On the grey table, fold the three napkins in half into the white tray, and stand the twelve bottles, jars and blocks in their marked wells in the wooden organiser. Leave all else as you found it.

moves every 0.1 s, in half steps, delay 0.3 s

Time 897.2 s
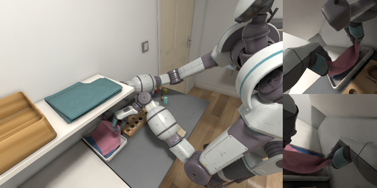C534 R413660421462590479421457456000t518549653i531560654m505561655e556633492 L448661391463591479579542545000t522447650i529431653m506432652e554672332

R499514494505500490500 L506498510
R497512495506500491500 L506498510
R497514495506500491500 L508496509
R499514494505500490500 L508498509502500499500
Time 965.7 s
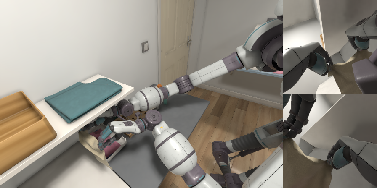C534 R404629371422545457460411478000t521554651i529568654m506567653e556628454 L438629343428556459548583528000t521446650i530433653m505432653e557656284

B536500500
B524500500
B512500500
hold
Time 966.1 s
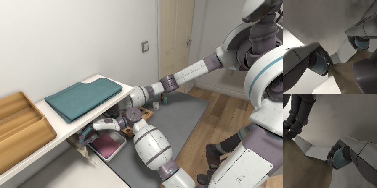C534 R385629376422546457460411478000t521554651i529568654m506567653e539628459 L419630348428556458549583528000t521446650i530433653m505432653e541656289

hold
hold
hold
hold
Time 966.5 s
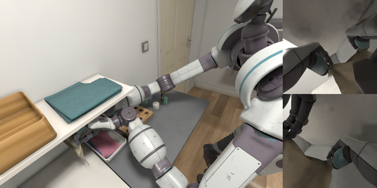C534 R381628377422545457460411478000t521554651i529568654m506567653e533628460 L415629349428556458548583528000t521446650i530433653m505432653e534656291

hold
hold
hold
hold
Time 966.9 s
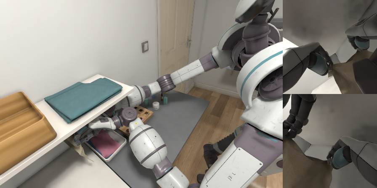C534 R381629377422545457460411478000t521554651i529568654m506567653e533628460 L415629349428556459548583528000t521446650i530433653m505432653e535656290

hold
hold
hold
hold
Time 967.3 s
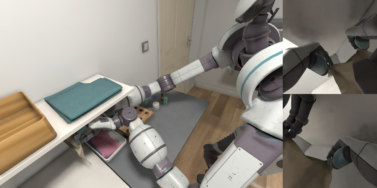C534 R381628377422545457460411478000t521554651i529568654m506567653e533628460 L415629349428556459548583528000t521446650i530433653m505432653e534656290

hold
hold
hold
hold
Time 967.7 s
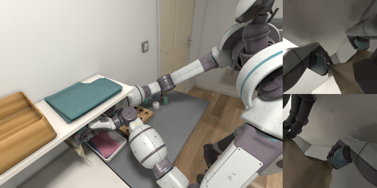C534 R381628377422545457460411478000t521554651i529568654m506567653e533628460 L415629349428556459548583528000t521446650i530433653m505432653e534656291

hold
hold
R500508500501500497500 L500510500501500497500
R500518500503500493500 L500520500502500496500
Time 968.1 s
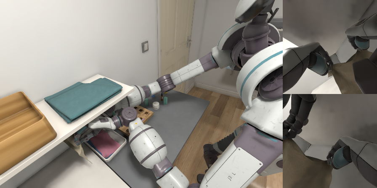C534 R381628377422545457460411478000t521554651i529568654m506567653e533628460 L415629349428556459548583528000t521446650i530433653m505432653e534656291

R500526500505500492500 L500530500504500495500
R500530500506500491500 L501534502505500492500
R501534502507500489500 L502536503504500491500
R502534503506500487500 L502536503505500490500
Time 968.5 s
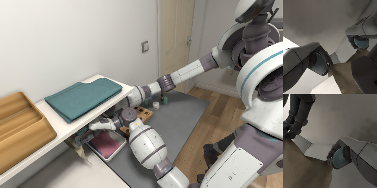C534 R381632377424549458457413477000t521554651i529568654m506567653e533628460 L415633349429558459550581529000t521446650i530433653m505432653e536657291

R503532505506500487500 L502536503506500491500e506504501
R503530505508500486500 L502534503506500491500
R504528507509500488500 L503530505505500490500
R505526509507500489500 L505526509505500490500
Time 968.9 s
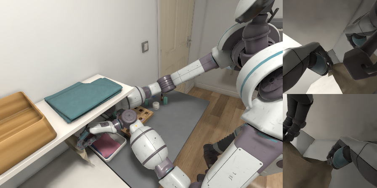C534 R382639378428557460450418473000t521554651i529568654m506567653e534629459 L416641350433564462556577532000t521446650i530433653m505432653e538659292

R510524513505500490500 L511524514505500490500
R513522518505500490500 L516524518505500490500
R519522523507500489500 L518522522505500490500
R520520525506500487500 L520520525505500492500
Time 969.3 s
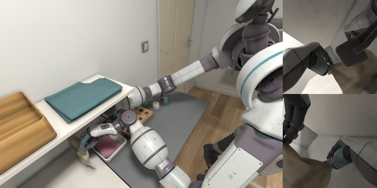C534 R383645379433565464443424469000t521554651i529568654m506567653e535631460 L417647352438570465561571535000t521446650i530433653m505432653e539660295

R521520527504500488500 L523518530505500492500
R523520530505500490500 L524518532505500490500e505508520
R527520533507500489500 L524516532505500490500
R526516531507500489500 L524516532505500490500
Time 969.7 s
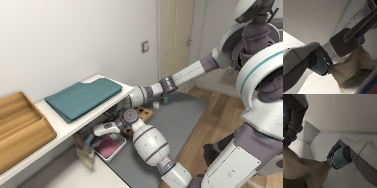C534 R388650385439572467437431466000t521554651i529568654m506567653e538633463 L421652357443575468565566537000t521446650i530433653m505432653e541663299

R524518532507500489500 L526518531505500490500
R523518530505500490500 L525516529505500490500
R522518529505500490500 L522518529505500490500
R521520527504500488500 L521518527505500490500
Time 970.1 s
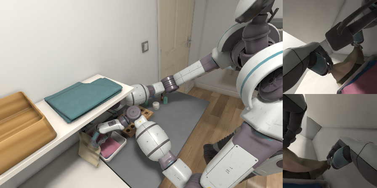C534 R393654392445578471431438462000t521554651i529568654m506567653e542635469 L427656364449581471570559540000t521446650i530433653m505432653e543665304

R520518525506500487500 L521518527505500490500e505506520
R521520527507500489500 L520518525505500490500
R521518527505498490500 L521518527505500490500
R521520527505498490500 L521518527507500489500
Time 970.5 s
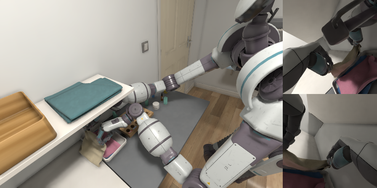C534 R398659398452583474427445460000t521554651i529567653m506567653e545635473 L432660370455585474574552542000t521446650i530433653m505432653e544666309

R521516530505500490500 L521514527505500490500
R522516524505500490500 L521514527505500490500
R521514527505500490500 L521514527505500490500
R522514529505500490500 L521512527505500490500e505504523
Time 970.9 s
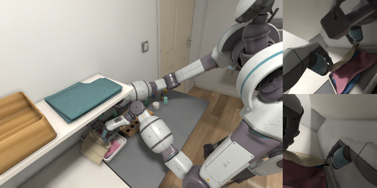C534 R403663404458588477423452458000t521554651i529567653m506567653e547634478 L437664376461590478578544544000t521446650i530433653m505432653e546668315

R522514529505500490500 L522510529505500492500e505504523
R522514529505500490500 L522510529505500492500e506504522
R521510527504500491500 L521510527505500492500e508504524
R519508523503500493500 L519508523505500492500e506502522
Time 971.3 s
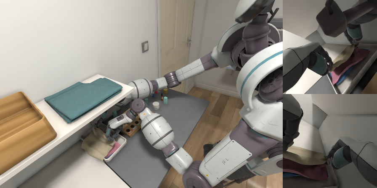C534 R408666410464591481420459456000t521554651i529567653m506567653e549633483 L441667382467593482581537546000t521446650i530433653m505432653e548669320

R514508519503500493500 L516508518503500493500
R510504513 L510504513
R505500504 L505502509501500497500
R503502501502500499500
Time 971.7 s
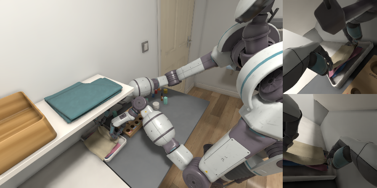C534 R412668415469594483418465455000t521554651i529567653m506567653e552632487 L446669387472595485583532547000t521446650i530433653m505432653e549670324

L500498500
hold
hold
hold
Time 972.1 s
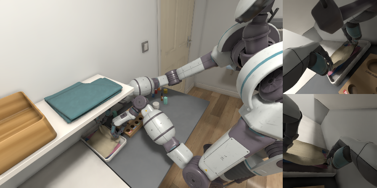C534 R413668416470594484417466455000t521554651i529567653m506567653e552632488 L447669388473595485583531547000t521446650i530433653m505432653e550670325

R495496496498500501500 L494494494499500503500
R489490490498500504500 L488488488499500506500
R482484483497500507500 L484482482497500507500
R479480478496500509500 L480478479495500508500
R477476474495500510500 L478474476494498509500
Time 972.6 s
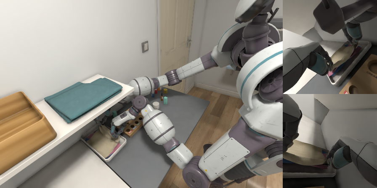C534 R412667415469594483418465455000t521554651i529567653m506567653e551632487 L445668387472595484582532547000t521446650i530433653m505432653e549670324

R475476475495500510500 L477474474495498510500
R474476476495500510500 L475474475495500510500e481490474
R474476476495500510500 L474472474495500510500
R475474475495500510500 L474472474495500510500
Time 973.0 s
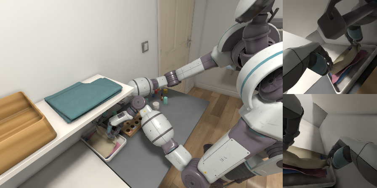C534 R407663410463591480420458457000t521554651i529567653m506567653e549632483 L441662382466592480580539546000t521446650i530433653m505432653e546668321

R474476474495500510500 L475472475495500510500
R475474475493500511500 L474470476493500511500
R474472476493500511500 L474470476492500514500
R474472476494500513500 L475470478492500514500
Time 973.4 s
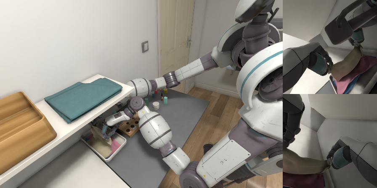C534 R401657404457587476424451458000t521554651i529567653m506567653e546632479 L435656376459588477577547544000t521446650i530433653m505432653e543666316

R475470478494500513500 L475468478492500514500
R476470480493500511500 L473464479492500514500e479486473
R475468478493500511500 L473466479492500514500
R474472476494500513500 L475468478492500514500
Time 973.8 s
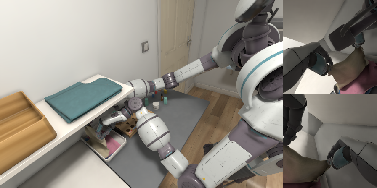C534 R395651399449582472429442461000t521554651i529567653m506567653e543632475 L429649371451582472571557541000t521446650i530433653m505432653e540664312

R474476476494500513500 L474472476492500514500
R474478474493500511500 L474474476492502514500
R473484475493500511500 L473480475492500514500
R473490472495500510500 L472486473494500513500
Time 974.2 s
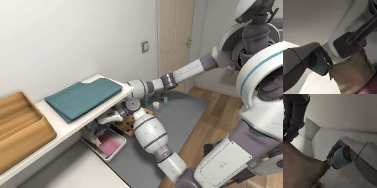C534 R390645394443576468434435463000t521554651i529567653m506567653e539631470 L423642366443575467565566538000t521446650i530433653m505432653e536661307

R472496470496500509500 L472488470495500510500e489488471
R471498468 L473492467497500507500e490486469
R470500467 L472494466498500504500
R473500465 L472496466498500504500
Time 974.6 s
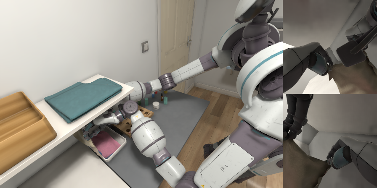C534 R384642388438570465439429466000t521554651i529567653m506567653e535628466 L417638361436568464559573534000t521446650i530433653m505432653e534659302

R477502470 L477498470
R481502477 L481498477499502503500
R486500485 L487498482
R492500491 L494500490
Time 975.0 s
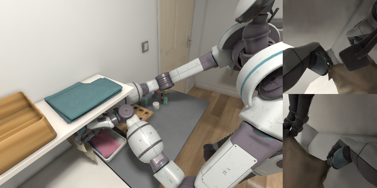C534 R378642381437569465439428466000t521554651i529567653m506567653e529623459 L411637353435566463557575533000t521446650i530433653m505432653e532657297

hold
hold
hold
hold
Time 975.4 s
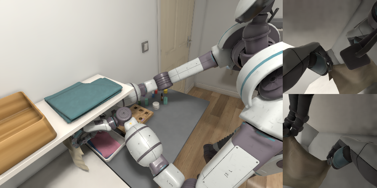C534 R376642378437569465439428466000t521554651i529567653m506567653e527621457 L410637351434565463557576533000t521446650i530433653m505432653e532656295

hold
hold
hold
hold
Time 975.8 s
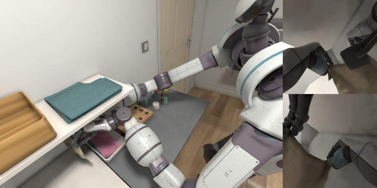C534 R376642379437569465439428466000t521554651i529567653m506567653e527621457 L410637351434565463557576533000t521446650i530433653m505432653e532656295

hold
hold
hold
hold
